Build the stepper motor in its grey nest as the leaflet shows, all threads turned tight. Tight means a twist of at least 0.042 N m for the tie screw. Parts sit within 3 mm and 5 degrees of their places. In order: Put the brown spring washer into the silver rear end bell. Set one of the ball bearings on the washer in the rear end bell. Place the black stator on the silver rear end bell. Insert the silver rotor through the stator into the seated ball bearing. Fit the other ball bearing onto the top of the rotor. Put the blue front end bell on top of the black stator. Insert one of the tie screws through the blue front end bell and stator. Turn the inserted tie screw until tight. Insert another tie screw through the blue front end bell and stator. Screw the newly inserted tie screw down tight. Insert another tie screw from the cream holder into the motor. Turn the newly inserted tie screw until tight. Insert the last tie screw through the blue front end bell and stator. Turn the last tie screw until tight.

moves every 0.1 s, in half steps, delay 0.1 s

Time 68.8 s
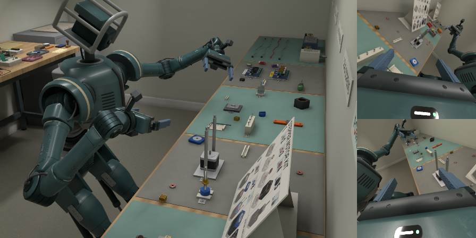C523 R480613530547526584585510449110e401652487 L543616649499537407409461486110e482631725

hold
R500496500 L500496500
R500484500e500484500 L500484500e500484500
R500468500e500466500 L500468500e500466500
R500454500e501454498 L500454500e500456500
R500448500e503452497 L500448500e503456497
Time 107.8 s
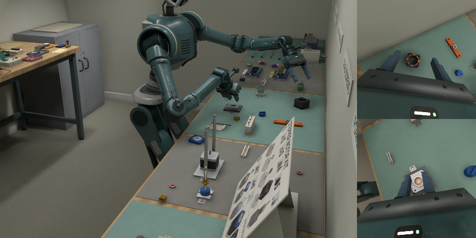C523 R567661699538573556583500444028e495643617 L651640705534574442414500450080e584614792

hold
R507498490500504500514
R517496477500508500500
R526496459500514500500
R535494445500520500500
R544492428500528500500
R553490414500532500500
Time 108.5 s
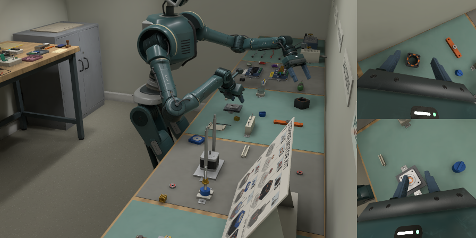C523 R572660692544573553577500436042e494642615 L651640705534574442414500450080e584614792

R554490406500534500500
R554490401500534500500
R550490400500534500500
R546490398500534500500
R545490397500534500500
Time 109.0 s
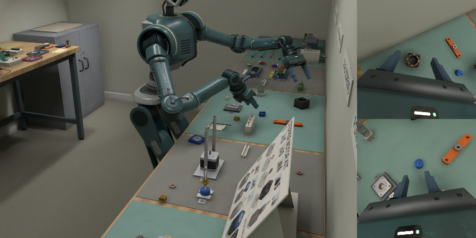C523 R586658667557573537555500416042e492637611 L651640705534574442414500450080e584614792

R541492396500534500500
R537494396498534499500
R535494395498534499500
R533494394500534500500
R529496393500534500500
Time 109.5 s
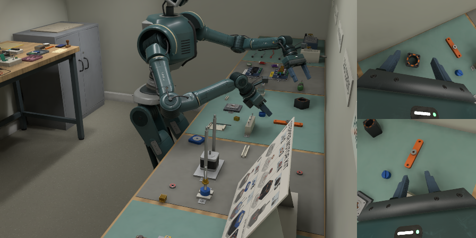C523 R597655640566573518527500404042e492634608 L651640705534574442414500450080e584614792

R526498391500534500500
R524498390500534500500
R519500391500534500500
R517500390498534499500
R513502390498534499500
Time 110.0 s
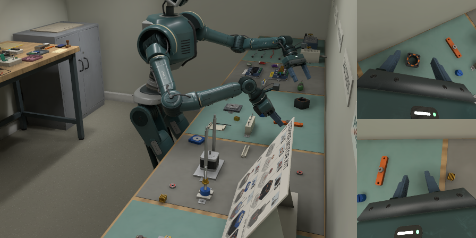C523 R605655611568573498496501400042e494631606 L651640705534574442414500450080e584614792

R510502391500534500500
R507502389500534500500
R504502391499534502500
R501504392499534502500
R500506391500534500500
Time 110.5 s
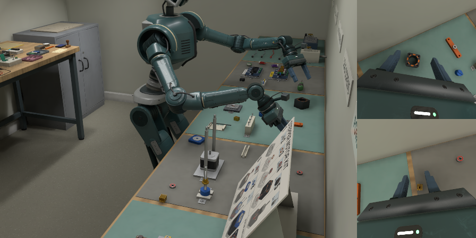C523 R608655581564573477466500406042e499628606 L651640705534574442414500450080e584614792

R495508391500534500500
R493508396498534499500
R492512409498530499500
R493518427500526500500
R493520445499518502500
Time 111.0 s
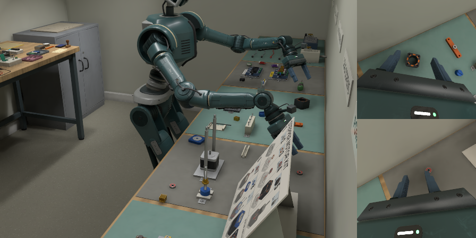C523 R607657553554573459439501421042e509622607 L651640705534574442414500450080e584614792

R495520465497512501500
R497516481
R501512494500502500500
hold
hold
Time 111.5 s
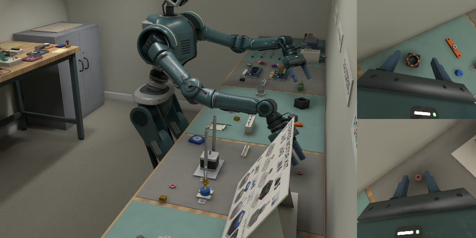C523 R606661544550573453432500427042e514619609 L651640705534574442414500450080e584614792

hold
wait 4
R501506498500500500496
R504514495
R508522492
R510528491
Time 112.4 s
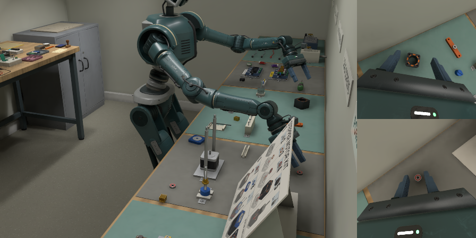C523 R606663543550573453432500427038e516619610 L651640705534574442414500450080e584614792

R509530493
R506528496
R503518499
R500510500
hold
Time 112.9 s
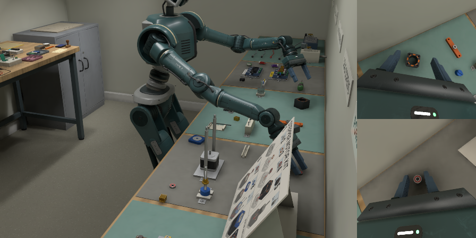C523 R608670542550573453432500427038e523616614 L651640705534574442414500450080e584614792

hold
hold
hold
R500500500500500500474
hold
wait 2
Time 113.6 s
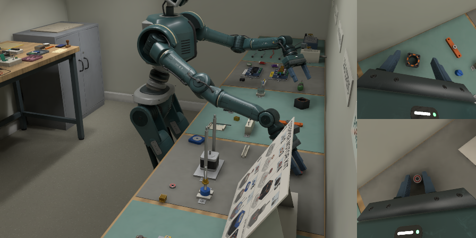C523 R608670542550573453432500427026e523616614 L651640705534574442414500450080e584614792

hold
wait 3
R502494501
R502486505500498500500
R501480518500494500500
R500478535499488497500
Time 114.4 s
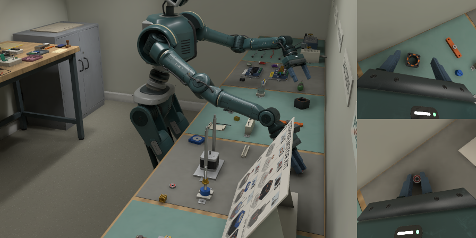C523 R608669543550573453432500427021e522616613 L651640705534574442414500450080e584614792

R503474558499480497500
R506472577500474500500
R506476596500468500500
R505482609500464500500
R502484616500464500500
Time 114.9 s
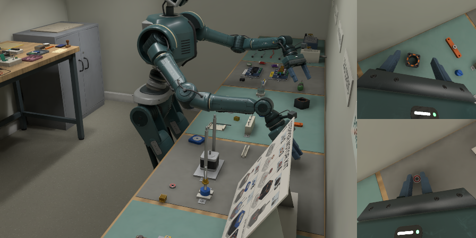C523 R609663560558573463447500415021e507625608 L651640705534574442414500450080e584614792

R499484617502464501500
R495488618502462501500e464506489
R493488617500462500500
R488490617500464500500
R487490616500464500500
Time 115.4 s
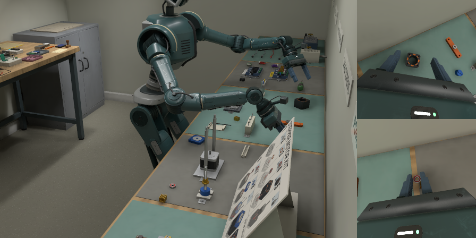C523 R607659591567573484477499403021e496629605 L651640705534574442414500450080e584614792

R483490615500462500500
R478492615502464501500
R474494615502464501500
R472494614500464500500
R469494611500464500500
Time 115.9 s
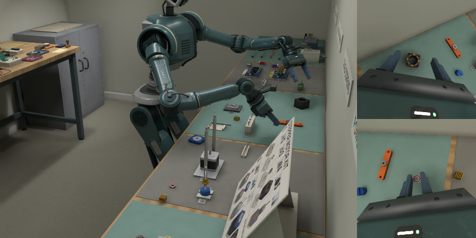C523 R601657622568573506510500400021e491630605 L651640705534574442414500450080e584614792

R465496611500464500500
R460498611500464500500
R458498611502464501500
R455500609502464501500
R451500607500464500500
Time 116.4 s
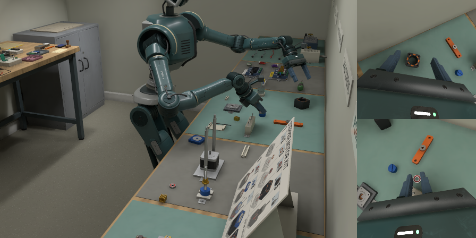C523 R591656651562573527541499409021e490632606 L651640705534574442414500450080e584614792

R446502605500464500500
R445502602500464500500
R443504602502464501500
R443506597502466501500
R445510585500470500500
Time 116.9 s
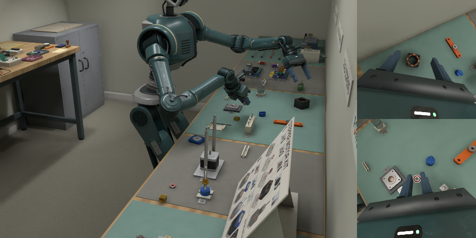C523 R577657678550573546568499427021e491636609 L651640705534574442414500450080e584614792

R453514569500474500500
R465518550500480500500
R477518533500486500500
R488516517
R498512506
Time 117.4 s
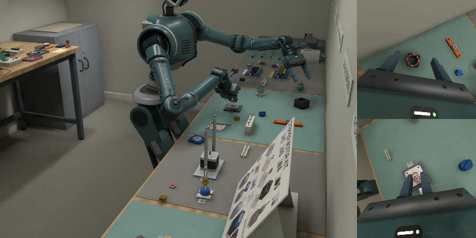C523 R565661695539573556582499443021e493640613 L651640705534574442414500450080e584614792

hold
R500502500
hold
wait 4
R502504505
R507508509
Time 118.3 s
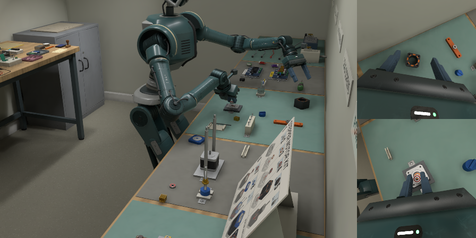C523 R565662696539573556583499443021e492640613 L651640705534574442414500450080e584614792

R509512515
R509514515
R506512511
R503510503
hold
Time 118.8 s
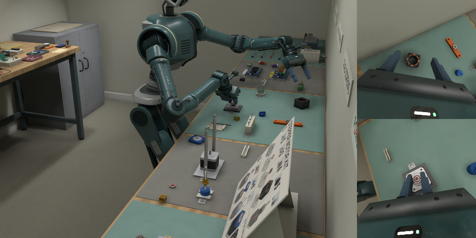C523 R567665699539573556583499443021e494642616 L651640705534574442414500450080e584614792

R500502500
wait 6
R502500501
hold
R500502500
R500506500
R500508500
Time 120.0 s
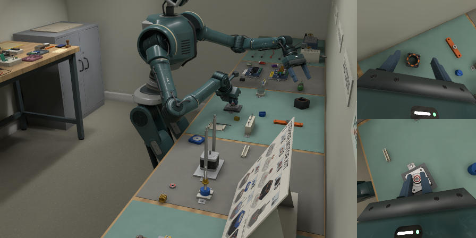C523 R567666699539573556583499444021e494643616 L651640705534574442414500450080e584614792

R500506500
R500504500
hold
hold
R500502500499498502510
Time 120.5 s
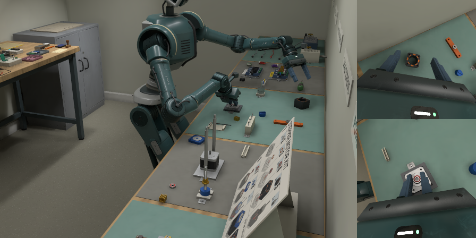C523 R567667699539573556583499444021e494643616 L651640705534574442414500450080e584614792

hold
R500502500500500500500
hold
R499500502
R499494502
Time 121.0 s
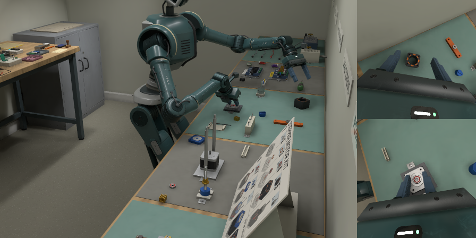C523 R567667699539573556583500444031e494643616 L651640705534574442414500450080e584614792

R499484502
R500474500
R500474500
R500478500
R500486500
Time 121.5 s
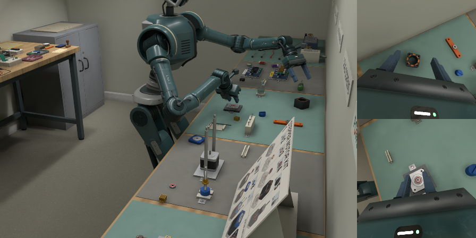C523 R567662699538573556583500444031e495642616 L651640705534574442414500450080e584614792

R500494500
hold
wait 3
R505496493500504500500 L501512498500500500504
R510492487500510500500 L503524497
R515488476500516500500 L504536495500498500500
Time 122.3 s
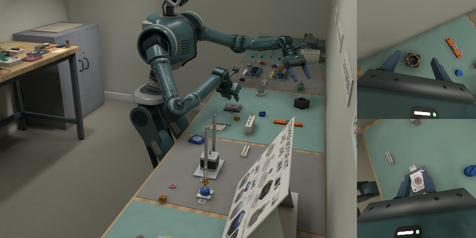C523 R567661699539573556582500443031e496641616 L652641705534574442414500450083e584614792

R518484469500522500500 L505540493500498500500
R523478458500528500500 L503544493
R527474448500534500500 L502542494502498501500
R527472442499538502500 L502530496
R526470441499538502500 L501516498
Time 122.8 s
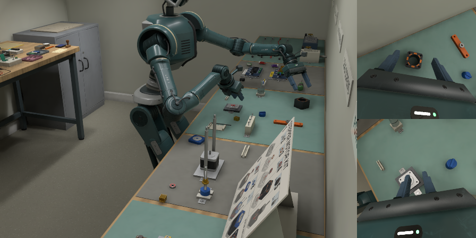C523 R573656689550573546568500427031e495640614 L652651704534574443414500449084e583618790

R523472438500538500500 L500506500
R519474436500538500500
R515476435500538500500
R513476434500538500500
R512478433500538500500
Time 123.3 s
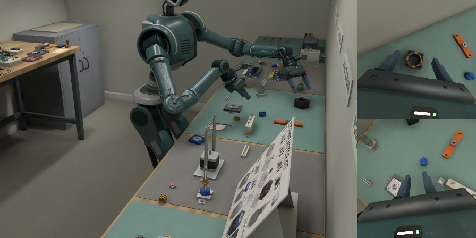C523 R578649673562574526539500408031e494638612 L653653703535574443414500448084e583619790

R508478431499538502500
R504480432497538501500
R500482430498536499500
R497482431500536500500
R494484434499536502500
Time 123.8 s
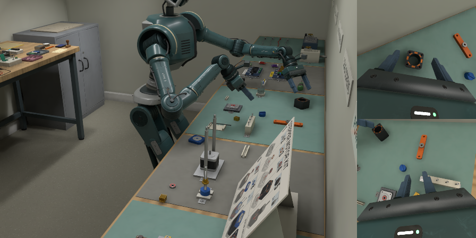C523 R580643655567574504505500400031e492636609 L653653704535574443414500448084e582619790

R492486442499532502500
R492490453500526500500
R495492467500520500500
R496494479500512500500
R498496488500506500500
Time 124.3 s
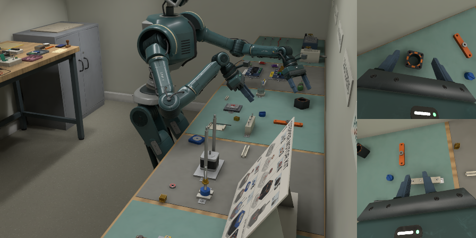C523 R579640641565574486479500402031e491634607 L653653703535574443414500448084e582619790

hold
hold
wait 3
R501500503
hold
hold
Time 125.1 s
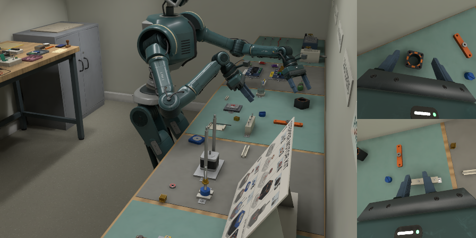C523 R579639640565574485477500403031e491634607 L653653703535574443414500448084e583619790

hold
L501506498500500500492
L504514495
L507526490500502500500
L507534488
L506538487
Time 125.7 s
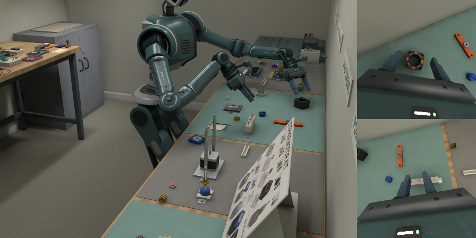C523 R579639640565574485477500403031e491634607 L653656702534575443414500449076e582620788

L504540491
L504540495
L501538498
L500534500
L500528500
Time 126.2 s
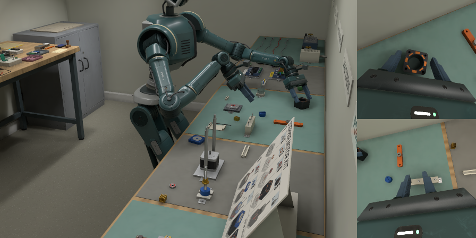C523 R579639640565574485477500403031e491634607 L654666700534574443414500449076e581623784

L500520500
L500512500
hold
hold
hold
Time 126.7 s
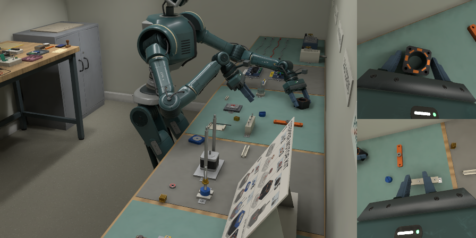C523 R579639640565574485477500403031e491634607 L654671700534574443414500449076e581625783

L500500500500500500469
hold
hold
hold
hold
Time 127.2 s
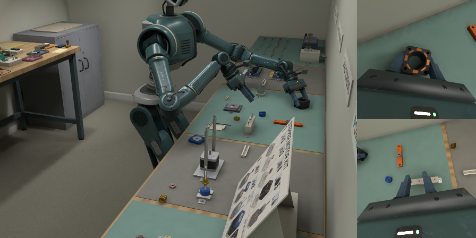C523 R579639640565574485477500403031e491634607 L654671700534574443414500449057e581625783

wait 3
L500494500500502500500
L496486500
L480476500500506500500
L463468499501510498500
L442464499501518498500
L424462500500524500500
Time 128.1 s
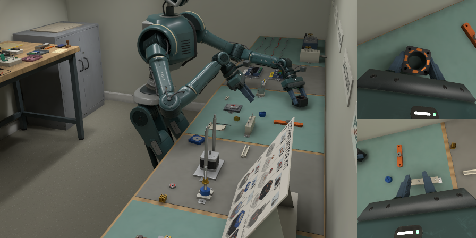C523 R579639640565574485477500403031e491634607 L650667700532575442412501453057e580624786

L406464501497528501500
L393470501497532501500
L385474504500534500500
L386476507500534500500
L385480509499534502500
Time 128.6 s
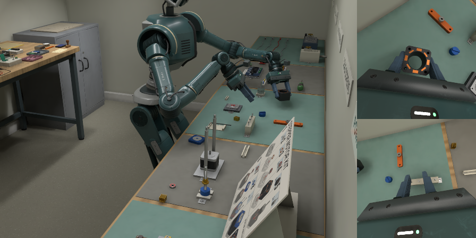C523 R579639640565574485477500403031e491634607 L626659701516574435403501477057e577624800

L386484511499534502500
L384486515500534500500
L385488518500534500500
L386492520499534502500
L390496522499532502500
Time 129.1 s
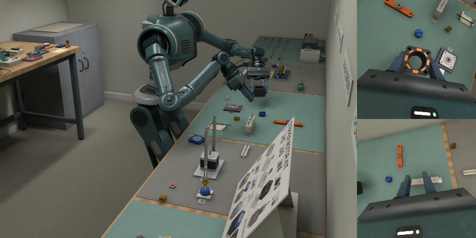C523 R579639640565574485477500403031e491634607 L596655704496575433400501506057e572623811

L402502520499528502500
L419508517499524502500
L442514514498518499500
L463516510498512499500
L481514505
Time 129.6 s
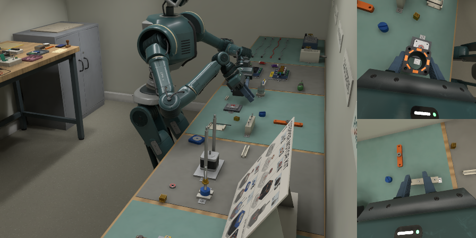C523 R579639640565574485477500403031e491634607 L572657709480574436404500529057e568624817

L493510501
hold
hold
hold
hold
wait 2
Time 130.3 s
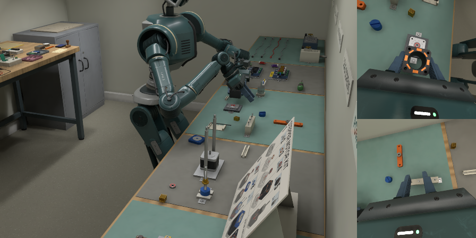C523 R579639640565574485477500403031e491634607 L570659709479574436405500532057e567625818

hold
L497498492
L494498484500502500500
L489500471
L486502461
L483502453
L485502454499502502500
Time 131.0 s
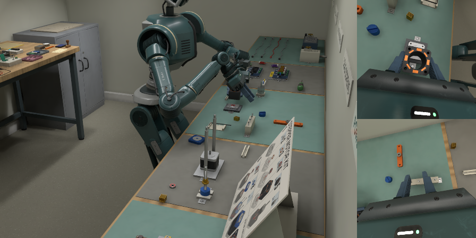C523 R579639640565574485477500403031e491634607 L568660704478574436405500533057e569627812

L487504459
L490508472
L494512484
L498516495500500500500
L500514500
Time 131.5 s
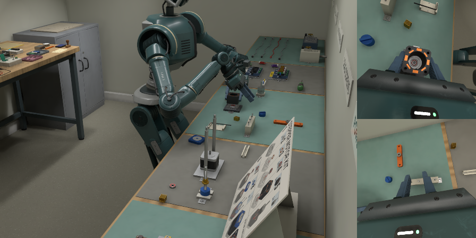C523 R579639640565574485477500403031e491634607 L565662694477574436406500533057e571631804

L500508500
hold
hold
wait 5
L499500502
L500502500
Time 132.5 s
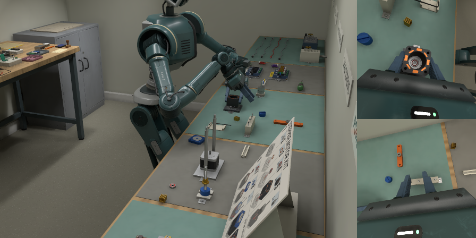C523 R579639640565574485477500403031e491634607 L565664694477574436406499533057e570632803

L500504500
L500504500
L499506502500498500500
L499506502
L500504500
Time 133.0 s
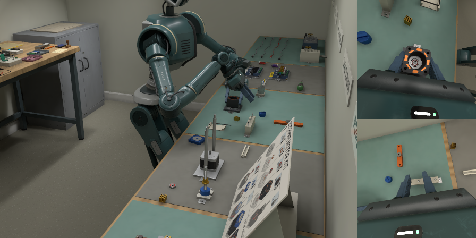C523 R579639640565574485477500403031e491634607 L565666694477574436406499533057e570633804

L500502500
hold
hold
L500502500500500500519
hold
hold
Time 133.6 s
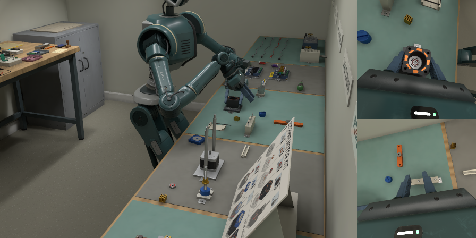C523 R579639640565574485477500403031e491634607 L565667694478574436405500533066e570633804

hold
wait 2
L500498500
L500494500
L500480500
L500466500
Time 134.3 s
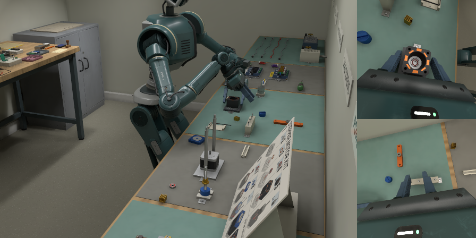C523 R579639640565574485477500403031e491634607 L565666694478574436405500533076e570633804

L500454500
L500450500
L500458500
L500474500
L500488500
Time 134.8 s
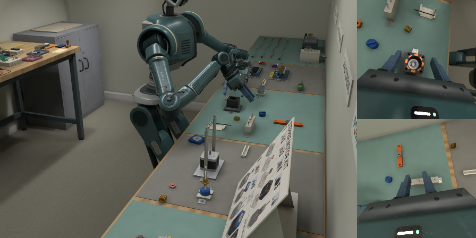C523 R579639640565574485477500403031e491634607 L565655694478574436405500532076e573629803

L500494500
hold
hold
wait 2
L500494500
L500486500
